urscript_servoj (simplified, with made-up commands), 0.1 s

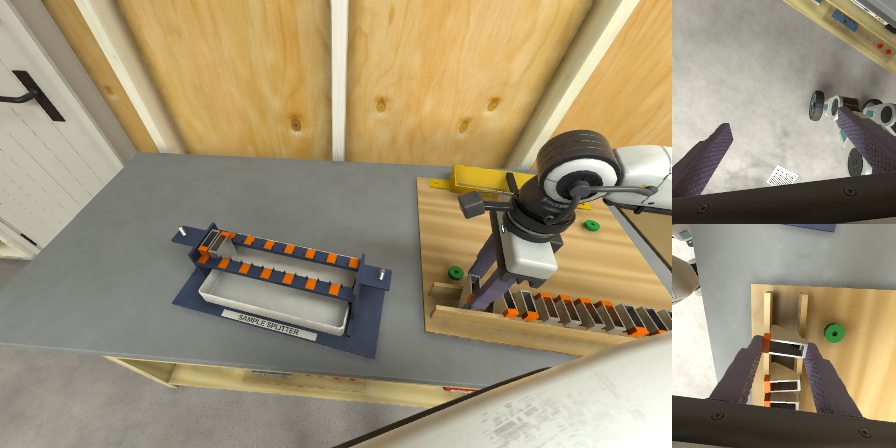R joints 108 87 -117 136 -95 83 -8, 295 -335 106, 0 0 -100, 85 -53 0, 51. L joints 60 133 -52 136 114 -86 26, 180 449 235, 0 0 -100, 29 -96 0, 128. Torso joints 394. Base. Head -17 48. Camera 145 -23 540, 63 -20 -75, -30 -96 0
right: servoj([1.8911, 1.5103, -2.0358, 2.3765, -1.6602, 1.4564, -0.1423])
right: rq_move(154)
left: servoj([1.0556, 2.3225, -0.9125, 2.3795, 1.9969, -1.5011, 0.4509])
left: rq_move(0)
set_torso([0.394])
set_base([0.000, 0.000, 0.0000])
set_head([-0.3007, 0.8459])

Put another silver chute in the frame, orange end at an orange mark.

right: servoj([1.9665, 1.4729, -1.9266, 2.3767, -1.5132, 1.5733, -0.1127])
right: rq_move(174)
left: servoj([1.0547, 2.3213, -0.9128, 2.3786, 1.9963, -1.5008, 0.4511])
set_base([0.000, 0.000, 0.0003])
set_head([-0.2989, 0.8457])
